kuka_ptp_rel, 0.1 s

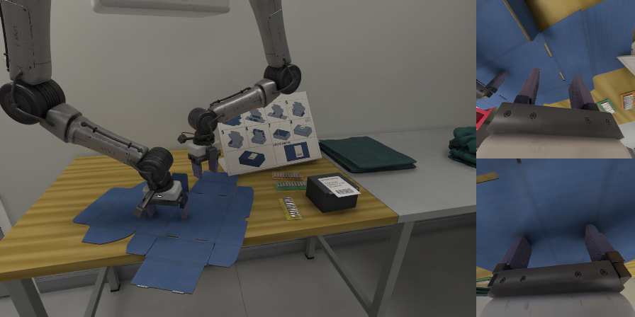R joints -21 17 -50 90 5 -63 -89, 60 -67 18, -14 12 -98, -66 -75 0, 94. L joints -6 30 -88 107 -5 -76 -78, 3 87 89, 0 0 -100, -21 98 0, 53. Torso joints 649. Base. Camera 739 -236 480, -78 48 -40, 52 85 -1

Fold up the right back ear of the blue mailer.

R: GRIP(94.0)
L: PTP_REL {A1 1.60, A2 2.18, A3 -2.22, A4 -0.01, A5 0.21, A6 2.09, A7 -4.36}
L: GRIP(88.0)
